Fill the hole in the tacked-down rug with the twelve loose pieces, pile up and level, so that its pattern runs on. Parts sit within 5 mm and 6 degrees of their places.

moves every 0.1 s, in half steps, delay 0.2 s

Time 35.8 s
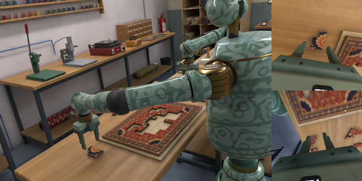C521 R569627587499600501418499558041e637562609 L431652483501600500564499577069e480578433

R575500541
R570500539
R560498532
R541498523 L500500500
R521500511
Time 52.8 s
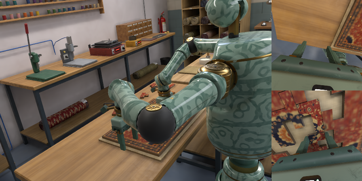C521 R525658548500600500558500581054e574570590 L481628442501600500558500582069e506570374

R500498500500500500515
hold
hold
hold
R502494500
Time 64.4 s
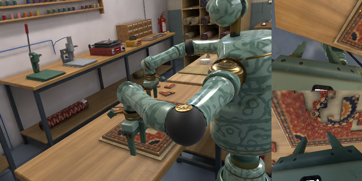C521 R508639565500600500454500411069e571574600 L491628432501600500545500589069e526570368

B501467580
B501467580
B501468578
B501470574
B500472567
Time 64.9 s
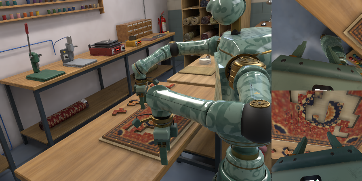C521 R495639549500600500481500402069e546574600 L515628416501600500519500598069e566570365

B500476559
B500480549
B500485537
B500490525
B500495512
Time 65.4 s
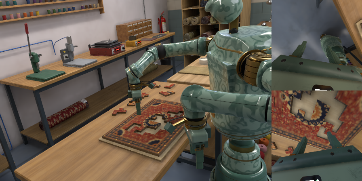C521 R488639533500600500504500400069e526574594 L538628409500600500496500600069e599570371

hold
hold
R501500508500508500500
R501502520500518500500
R499504546500536500500
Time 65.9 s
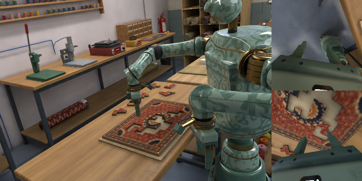C521 R487639530500600500508500400069e522574593 L543628408501600500492500600069e606570373

R497506570500552500500
R498508594500562500500
R499510606500564500500
R498510614500566500500
R496510614500566498500
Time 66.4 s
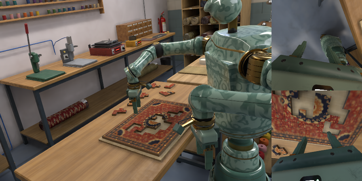C521 R486640544500600500473500404069e526573604 L543628408501600500492500600069e606570373

R496512614500566498500
R496512612502566500500
R498510612502566500500e541492549
R498510612500566500500
R496510612500566500500
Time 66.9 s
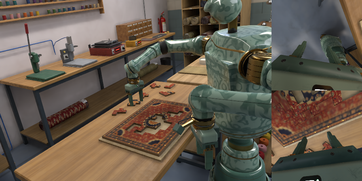C521 R485643573500600500423500436069e537573622 L543628408501600500492500600069e606570373

R496514612502566500500
R496520610502566500500
R497528602500564500500
R499530578500554500500
R498526552502542500500
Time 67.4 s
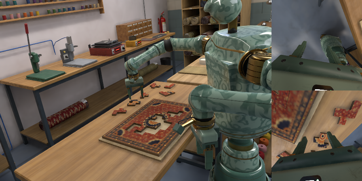C521 R483647603500600500400500491069e547573632 L543628408501600500492500600069e606570373

R498518526502524500500
R499512510
hold
hold
hold
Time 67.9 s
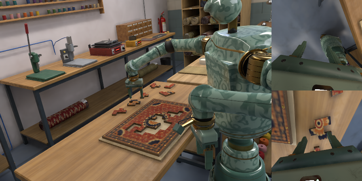C521 R483653615500600500403500523069e549576633 L543628408501600500492500600069e606570373

hold
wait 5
R497514492
R495526486498500502500
R497530488
R500526496e492504493
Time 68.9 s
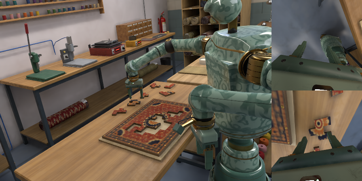C521 R482654615500600500403500523069e549576633 L543628408501600500492500600069e606570373

R502518500
R502512500
R500506500
hold
hold
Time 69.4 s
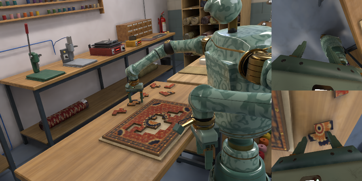C521 R482660613499600499403500523069e547578631 L543628408501600500492500600069e606570373

hold
R502500500500500500460
R502500500500500500460
R502500500500500500460
R500498500500500500490
R500490500500500500490
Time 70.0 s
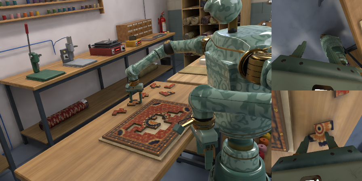C521 R482661613499600499403500523054e547578631 L543628408501600500492500600069e606570373

R500474498500500500490
R505454490500502500500
R512436477500504500500
R523436451500508500500
R535448424500512498500
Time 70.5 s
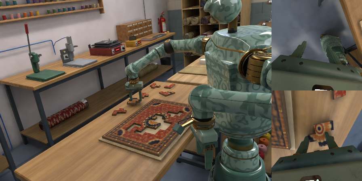C521 R482656612499600499403499523054e548576632 L543628408501600500492500600069e606570373

R542466407500514498500
R547484397500514498500
R549496393500514498500e477488482
R549500393498516498500e470488476
R550500391498516500500
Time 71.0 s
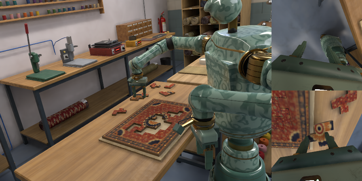C521 R491645593499600500406499533054e549571633 L543628408501600500492500600069e606570373

R552500391498516500500
R549500393500516498500
R549502393500516498500
R549508395498514500500
R547516399498514500500
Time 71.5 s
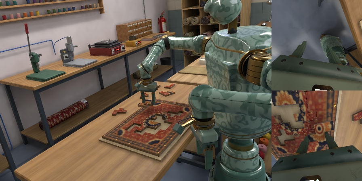C521 R504645566499600500411499546054e540568625 L543628408501600500492500600069e606570373

R540524415498514498500
R530526438498512498500
R517522463498508500500
R507514484
R502508496
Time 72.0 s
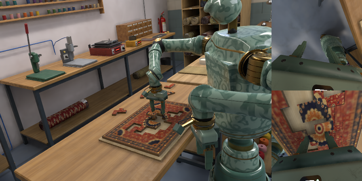C521 R515649542500600500418500557054e528570609 L543628408501600500492500600069e606570373

hold
hold
hold
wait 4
R502508500
R504514500500500502500
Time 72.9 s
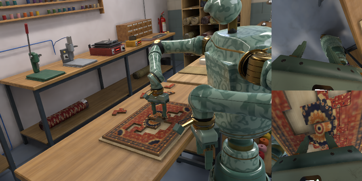C521 R516652540500600500419500558054e528571607 L543628408501600500492500600069e606570373

R504514500
R502510500
R500508502
R500508502
R500508500
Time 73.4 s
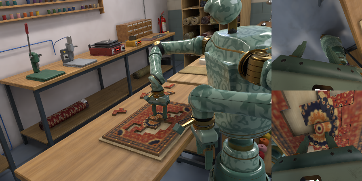C521 R516655540499600500419500558054e527573607 L543628408501600500492500600069e606570373

R502510500
hold
hold
R500500500
hold
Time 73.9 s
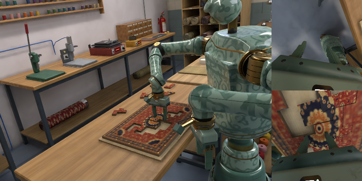C521 R516657541499600500419500558054e527574607 L543628408501600500492500600069e606570373

hold
R500500500500500500515
hold
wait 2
R500494500
R500482502
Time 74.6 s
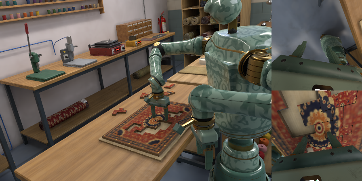C521 R516657541500600500418500558069e527574607 L543628408501600500492500600069e606570373

R503468510500506500500
R508456527500516500500
R515456549500532500500
R521468578500552500500
R526482596500566500500
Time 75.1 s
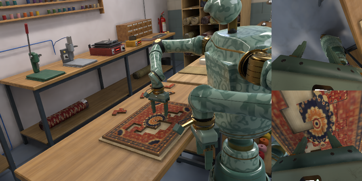C521 R517650544499600500423500564069e529570610 L543628408501600500492500600069e606570373

R529492606500572500500
R531498608502572498500
R531500610502572498500
R531500610502574498500
R531500610500574500500
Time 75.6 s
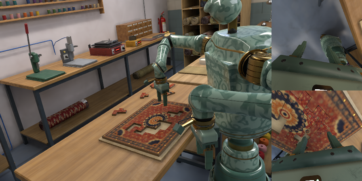C521 R523646570499600500473500596069e547567631 L543628408501600500492500600069e606570373

R531502610502574500500
R531502610502572498500
R529500610502572498500
R528500612502574498500
R530500612502574500500
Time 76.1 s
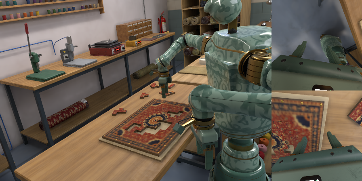C521 R531646598500600500537501593069e577571647 L543628408501600500492500600069e606570373

R530500612502574500500e600522499
R530500612502574498500e585524494
R528502612500574498500e569520491
R528502612502574500500e559512490
R530500612502572500500e549508489
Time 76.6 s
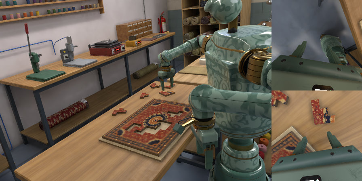C521 R538646627500600499587500550069e604577649 L543628408501600500492500600069e606570373

R530500612502572500500e535502492
R528502612502574500500e526498494
R529510610502574498500e512500497
R527518606502572498500e504502498
R524528590502566500500e494502502
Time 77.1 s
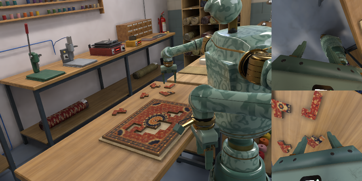C521 R545647656500600499599500486069e616579647 L543628408501600500492500600069e606570373

R517530567502554500500e492502501
R511526541502536500500e492504501
R505518518502518500500
R502510506
hold
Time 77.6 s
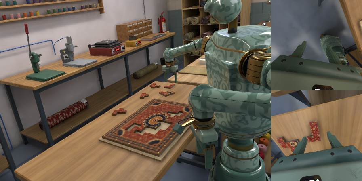C521 R550654673500600499582499443069e615580647 L543628408501600500492500600069e606570373

hold
hold
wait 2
R500510504500500500472
R500520506
R500524504500500502500
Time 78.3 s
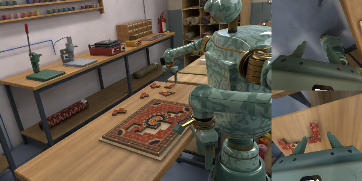C521 R550655673500600500581500442066e615580647 L543628408501600500492500600069e606570373

R500522502
R502518500
R500512500
R500506500
hold
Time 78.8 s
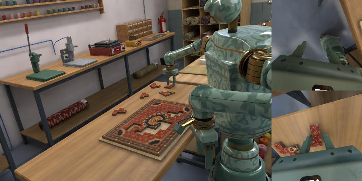C521 R550660674499600499582500442041e613580647 L543628408501600500492500600069e606570373

hold
hold
R502500500500500500460
hold
hold
hold
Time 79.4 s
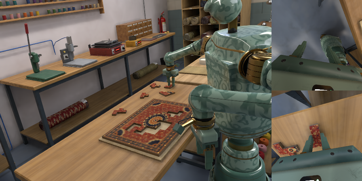C521 R550661674499600500581500442026e613580648 L543628408501600500492500600069e606570373

R500490500
R500474500
R495456490500496500500e514496497
R488438475500488500500e514498497
R475436452500472500500e504494500
R463448427500456498500e492490503
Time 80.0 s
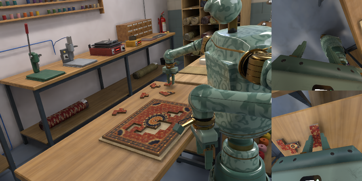C521 R549654673499600500583501444026e614580647 L543628408501600500492500600069e606570373

R452468409500444498500e478492506
R447484398498438500500e467494508
R447496394498436500500e453494509
R447500394498438500500
R447500394498438500500
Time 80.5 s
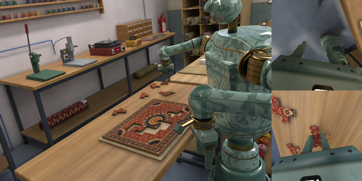C521 R538645652499600500599501485026e612578648 L543628408501600500492500600069e606570373

R447500394498438500500
R447500394498436500500
R447500394498436500500
R447500394498438500500
R447500396498438500500
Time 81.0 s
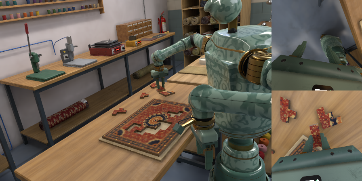C521 R525645625500600500592500540026e594574650 L543628408501600500492500600069e606570373

R447498396500438502500e394476473
R447498396500438502500
R447498396498438500500
R447500396498438500500
R447498396498438502500
